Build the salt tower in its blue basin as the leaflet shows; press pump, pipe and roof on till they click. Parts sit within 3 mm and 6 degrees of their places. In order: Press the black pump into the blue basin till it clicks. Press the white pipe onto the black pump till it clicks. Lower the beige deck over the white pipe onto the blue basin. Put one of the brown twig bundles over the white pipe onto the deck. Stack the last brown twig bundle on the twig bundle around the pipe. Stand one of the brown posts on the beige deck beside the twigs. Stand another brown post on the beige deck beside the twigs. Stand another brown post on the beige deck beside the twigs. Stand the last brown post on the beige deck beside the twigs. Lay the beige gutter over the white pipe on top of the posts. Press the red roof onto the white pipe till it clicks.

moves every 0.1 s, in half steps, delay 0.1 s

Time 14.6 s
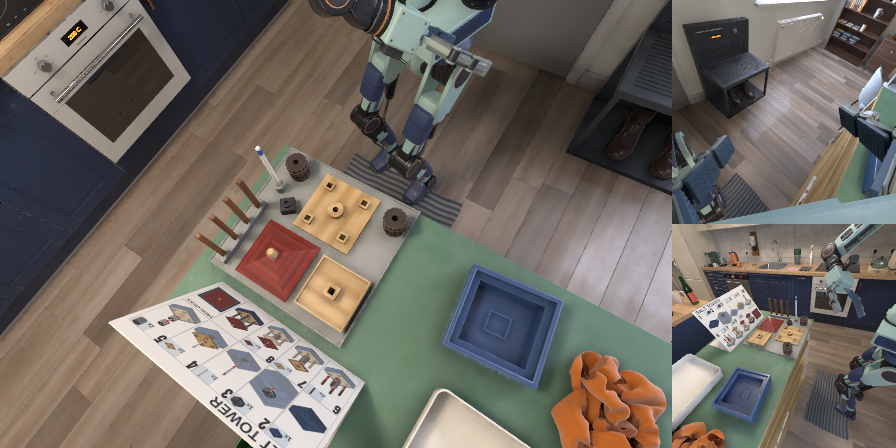C568 R549638384585553497523458412138e517551454

hold
B500502500
B500506500
B500512500
B500519500
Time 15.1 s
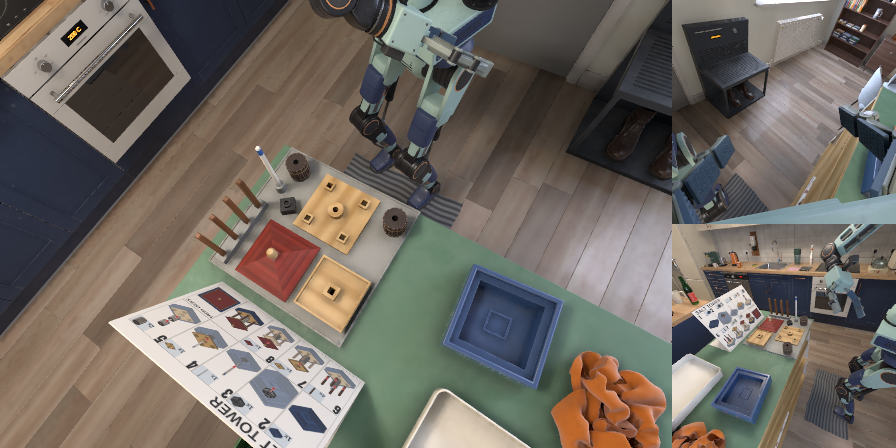C568 R550638383585553497523458412138e517551453

B499524501
B499528501
B499531500
B500534500
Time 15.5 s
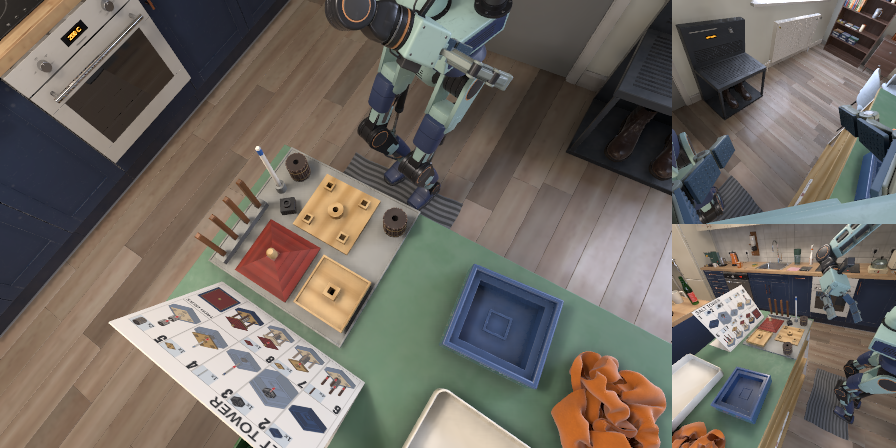C568 R557638375585553497523458412138e524551446

B500535501
B499535501
B499534500
B499532500
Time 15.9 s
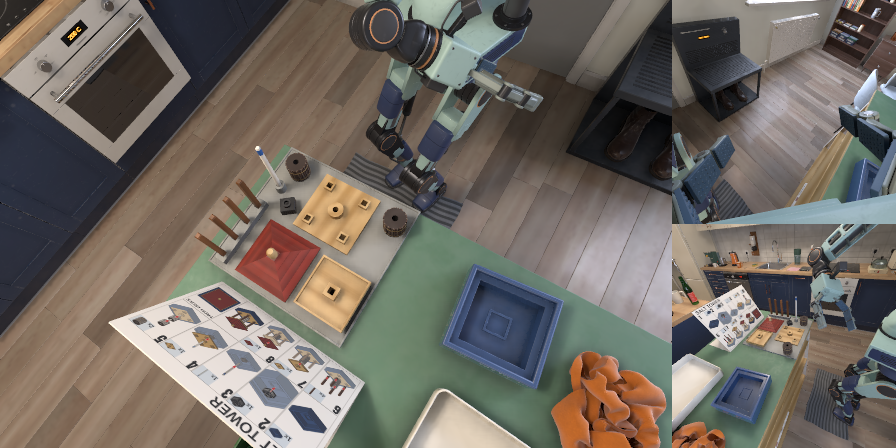C568 R567638363585553497523458412138e533551434

B500528501
B500524501
B500519500
B499514500
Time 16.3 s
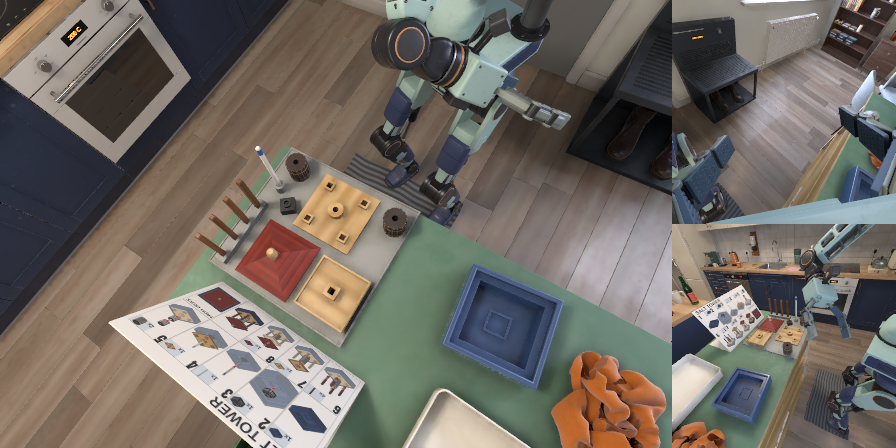C568 R574638354585553497523458412138e541551424

B499508500
hold
hold
hold
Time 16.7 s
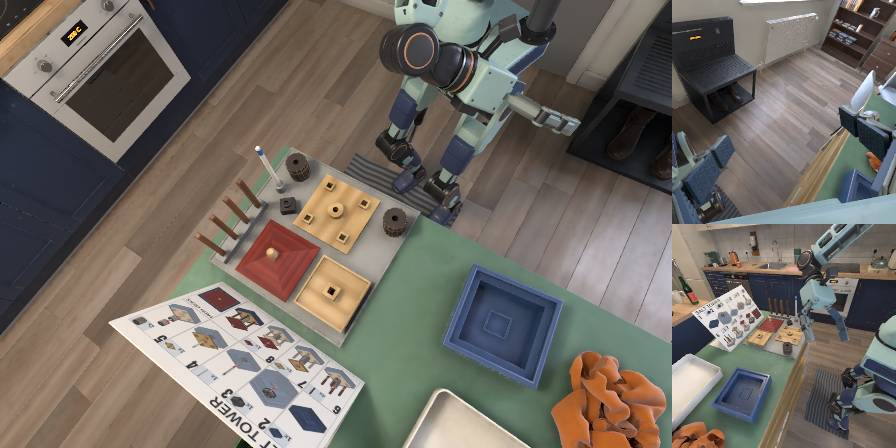C568 R577638352585553497523458412138e544551421

hold
hold
R482508498500502506500
R461518498501504513460
R433530498503506520460
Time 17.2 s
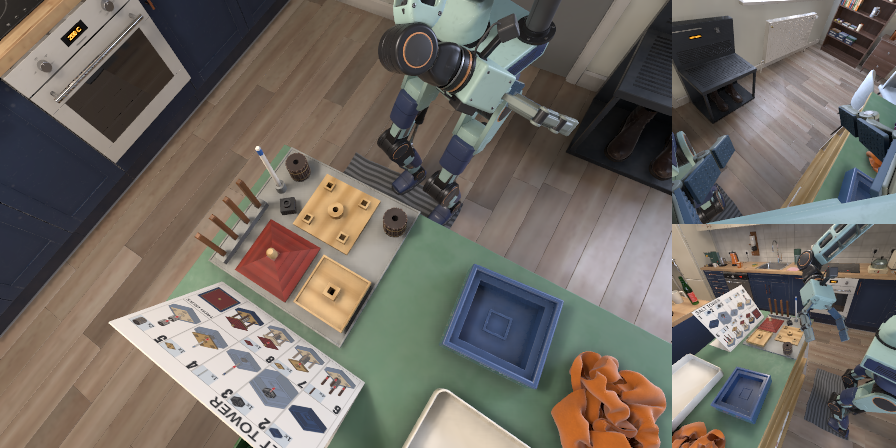C568 R575638352584554497524458412138e544551422

R415540496504508526460
R408544495503508529460
R404546496503510529460
R404546496503510531460
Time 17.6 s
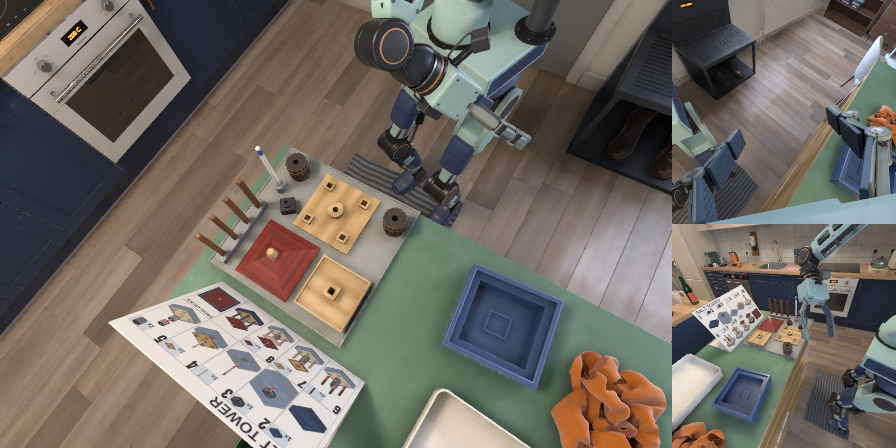C568 R558646351573568494525464410107e542552421

R406544495503510531460
R406544495503508531471
R406544495503508531500
R404546496503510531500
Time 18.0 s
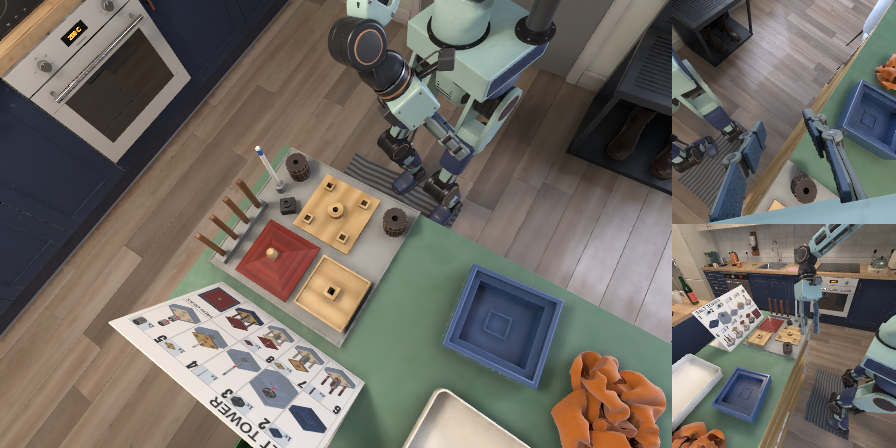C568 R538656350556582491526472408049e539553419

R404544496503510531500
R406544495503510531500
R408542495503510531500
R406542495503508531500
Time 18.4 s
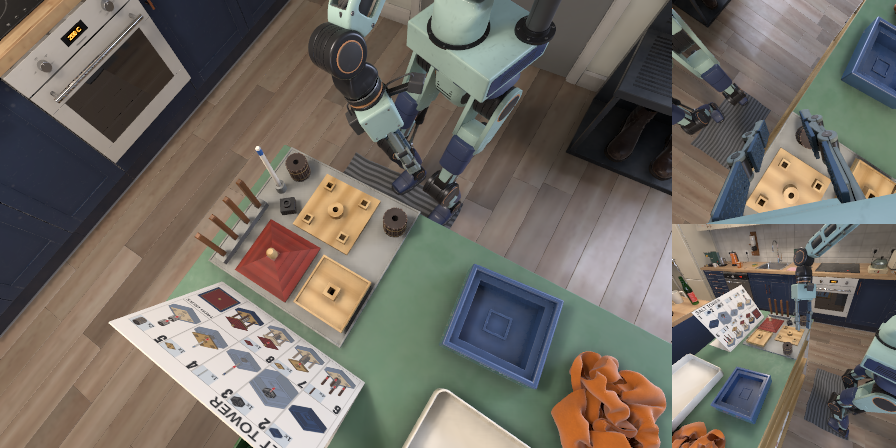C568 R516666349536593490524480405049e536554416

R407542497503508531500
R407544497503510531500
R404544496503510531500
R406542495503510531500
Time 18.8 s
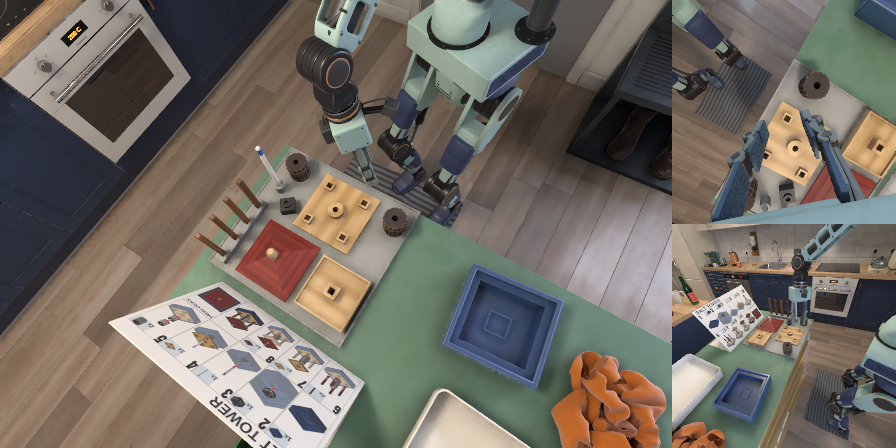C568 R496675348514598490521487403049e533557411

R406542495503510531500
R408542495503508531500
R405544494503508531500
R405542494501510532500
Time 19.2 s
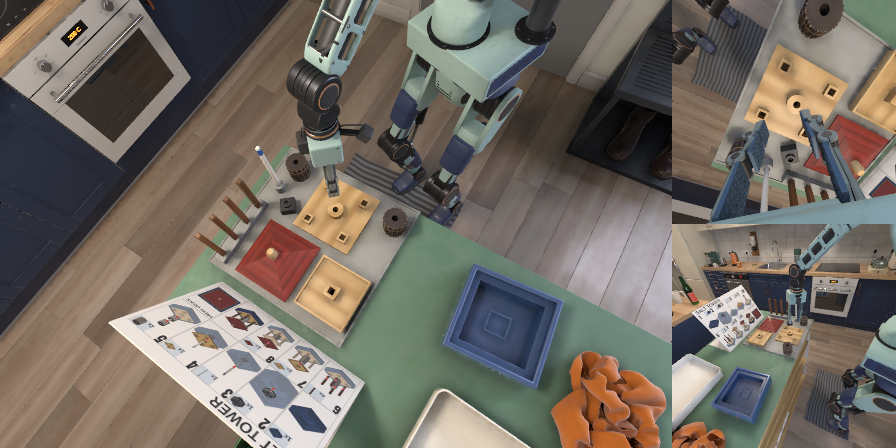C568 R475684347492599493516494402049e529562403

R406540495501510532500
R424534497501508525500
R441528497502506521500
R461518498501504515500
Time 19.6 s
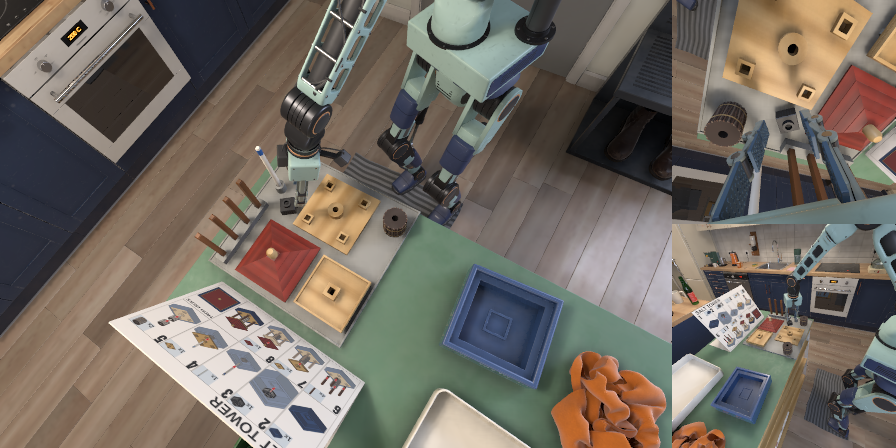C568 R456693346472596496510498401049e527569393

R475510497502502510500
R487506499
hold
R500500500
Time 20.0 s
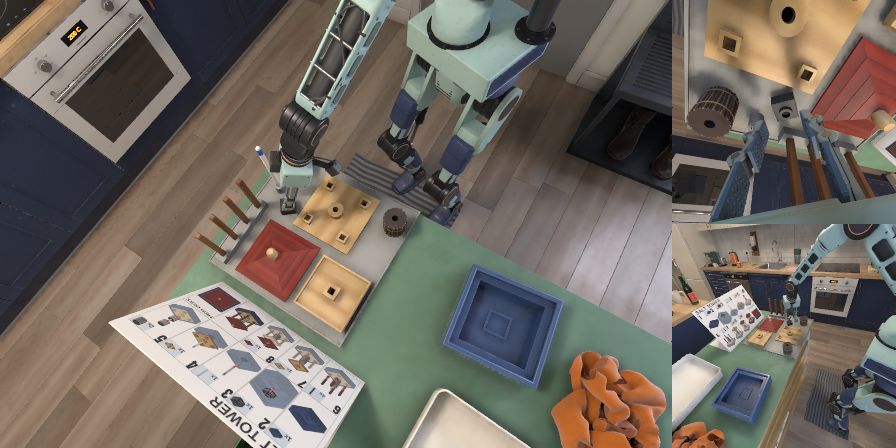C568 R449696345465594497508500400049e527573388

hold
R500502500
R497514499498500501500
R494526496497500503500
R493532494
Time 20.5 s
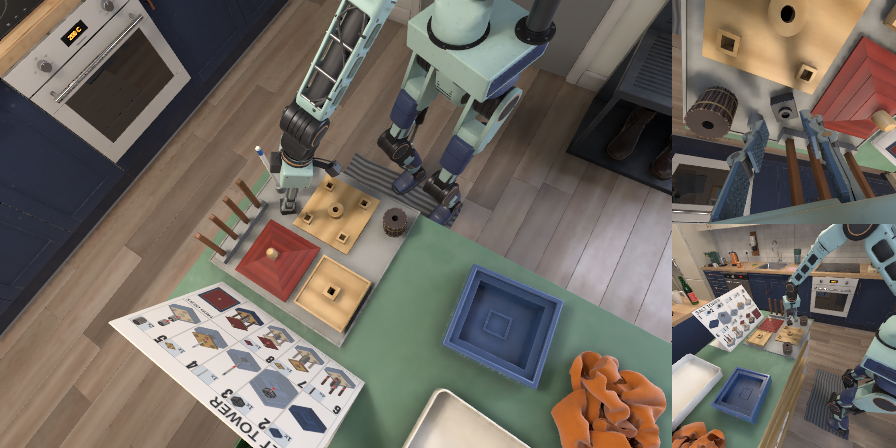C568 R449697345465593497508500400049e526574388

R494534496
R493526498
R496518500
R497512499
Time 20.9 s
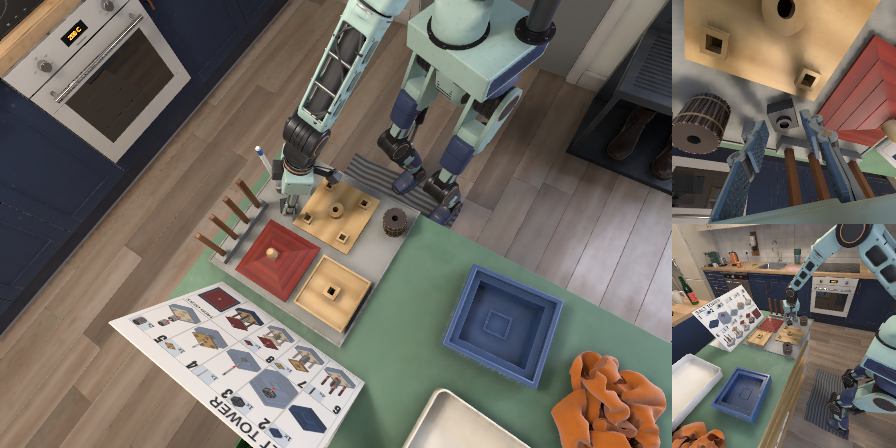C568 R447704345464593496508499400049e524578384

R498508501
R498504501
hold
R500500500500500500460
